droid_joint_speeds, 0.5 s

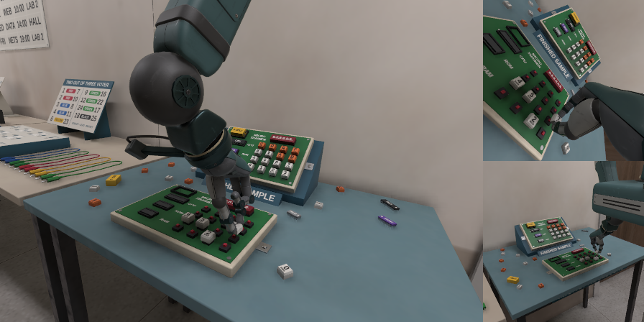R joints 13 72 138 -68 -20, 361 -64 62, 1 -21 -98, 100 5 0, 5, tips 15 32 124, 15 60 126, 6 43 72. Torso joints 842. Base. Camera 63 -249 272, 82 50 -29, 53 -85 5

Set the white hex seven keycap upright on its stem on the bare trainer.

[-0.01, 0.01, -0.01, 0.00, 0.01, 0.98, 0.000, 0.000, 0.000, 0.000, 0.000, 0.000, 0.000, 0.000, 0.000, 0.000, 0.000, 0.000, 0.000]
